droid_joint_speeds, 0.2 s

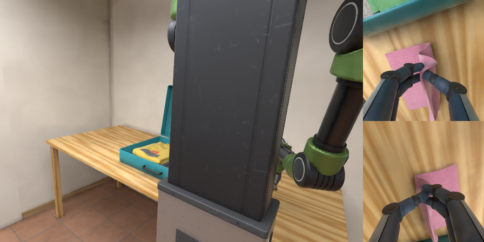R joints -27 7 82 -27 -60 -134, 523 -41 117, -3 1 -100, -98 21 3, 0, tips 0 1 139, 12 5 145, -12 1 143. L joints -3 4 85 15 -52 155, 546 178 111, -2 1 -100, 93 -38 -3, 0, tips 0 4 142, 12 -7 145, -12 -8 145. Torso joints 794. Base. Camera -512 -159 636, 81 54 -23, 57 -82 6

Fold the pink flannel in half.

[-0.12, -0.19, 0.05, -0.09, 0.07, 0.20, 1.00, 0.000, 0.000, 0.000, 0.000, 0.000, 0.000, 0.000, 0.000, 0.000, 0.00, -0.21, 0.07, 0.03, 0.14, -0.05, 1.00, 0.000, 0.000, 0.000, 0.000, 0.000, 0.000, 0.000, 0.000, 0.000, 0.000, 0.000, 0.000, 0.00]
